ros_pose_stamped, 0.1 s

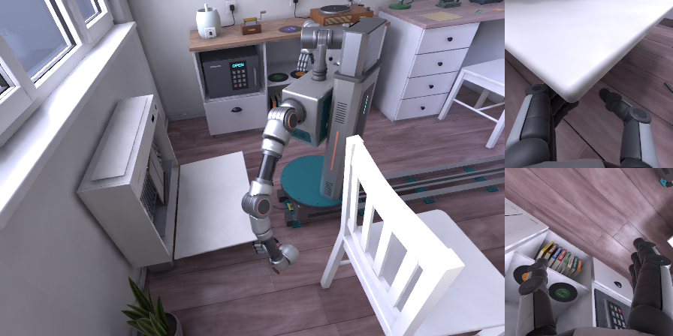R 404 -518 670, 0 0 -100, 0 100 0, 126, tips 0 -75 145, 23 74 147, 0 74 147, -23 74 147. L 75 495 140, 91 -6 -41, -7 -100 0, 30, tips 0 25 145, 23 -23 147, 0 -23 147, -23 -23 147. Base. Camera -482 1072 1376, 51 -54 -67, -77 -63 -8
right_pose: {position: {x: 0.4036, y: -0.5180, z: 0.6700}, orientation: {x: 0.001, y: -1.000, z: 0.001, w: 0.000}}
right_gripper: {position: 0.1261}
right_thumb: {thumb_x: 0.0000, thumb_y: -0.0753, thumb_z: 0.1451}
right_index: {index_x: 0.0230, index_y: 0.0736, index_z: 0.1467}
right_middle: {middle_x: 0.0000, middle_y: 0.0736, middle_z: 0.1467}
right_ring: {ring_x: -0.0230, ring_y: 0.0736, ring_z: 0.1467}
left_pose: {position: {x: 0.0749, y: 0.4947, z: 0.1400}, orientation: {x: 0.838, y: -0.027, z: 0.545, w: 0.019}}
left_gripper: {position: 0.0300}
left_thumb: {thumb_x: 0.0000, thumb_y: 0.0249, thumb_z: 0.1447}
left_index: {index_x: 0.0230, index_y: -0.0230, index_z: 0.1467}
left_middle: {middle_x: 0.0000, middle_y: -0.0228, middle_z: 0.1468}
left_ring: {ring_x: -0.0230, ring_y: -0.0228, ring_z: 0.1466}
base: {forward: 0.0000, left: 0.0000, turn_left: 0.000}

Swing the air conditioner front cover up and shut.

right_pose: {position: {x: 0.4035, y: -0.5180, z: 0.6702}, orientation: {x: 0.001, y: -1.000, z: 0.000, w: 0.000}}
left_pose: {position: {x: 0.0764, y: 0.4959, z: 0.1560}, orientation: {x: 0.838, y: -0.027, z: 0.545, w: 0.020}}
left_gripper: {position: 0.0301}
left_thumb: {thumb_x: 0.0000, thumb_y: 0.0250, thumb_z: 0.1447}
left_index: {index_x: 0.0230, index_y: -0.0235, index_z: 0.1466}
left_middle: {middle_x: 0.0000, middle_y: -0.0234, middle_z: 0.1468}
left_ring: {ring_x: -0.0230, ring_y: -0.0233, ring_z: 0.1465}
base: {forward: 0.0001, left: 0.0001, turn_left: 0.000}
